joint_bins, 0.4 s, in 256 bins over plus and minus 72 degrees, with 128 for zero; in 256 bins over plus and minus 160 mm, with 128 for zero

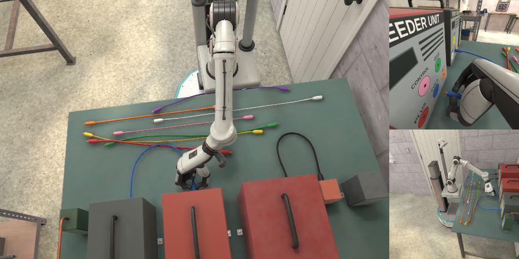R joints 10 17 106 -73 48 126, 702 -231 833, 53 -5 -85, -9 -100 0, 3, tips 24 47 155, 26 78 156, 9 65 89, -14 61 79, -31 59 72. Torso joints 310. Base. Camera 963 -173 2021, -40 -1 -92, 13 99 -7

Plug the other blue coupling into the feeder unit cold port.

127 133 121 130 131 125 0 128 128 128 128 128 128 128 128 128 128 128 128 128 128 128 128 128 128 128
